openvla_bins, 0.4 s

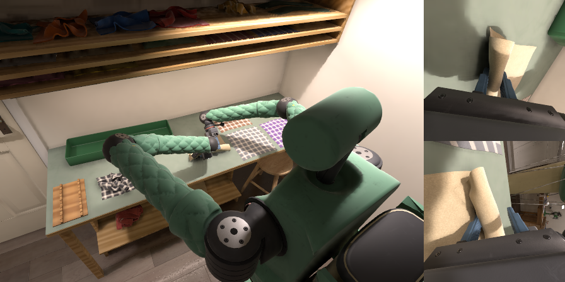R 32 46 1439, 33 94 -11, 30 -21 -93, 55. L -68 75 1420, -28 27 92, -34 -93 16, 24. Base. Camera 1045, 4 -74 -68

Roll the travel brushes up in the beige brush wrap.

137 124 135 172 114 146 138 128 128 127 86 141 112 51 128 128 128
